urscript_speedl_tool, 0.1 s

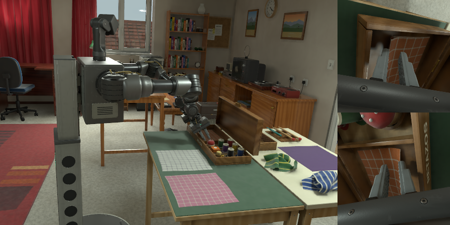R 255 598 1622, 51 85 11, -83 52 -18, 18. L 214 597 1813, 51 85 11, 83 -53 18, 18. Base. Camera 642, 1 27 96, 100 -5 0

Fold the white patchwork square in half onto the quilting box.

speedl(in_tool([0.002, 0.001, -0.082, 0.00, 0.00, 0.00]), a=5) # right
rq_move(213) # right
speedl(in_tool([0.004, 0.003, -0.087, 0.00, 0.00, 0.00]), a=5) # left
rq_move(213) # left
set_base([0.000, 0.000, 0.00])
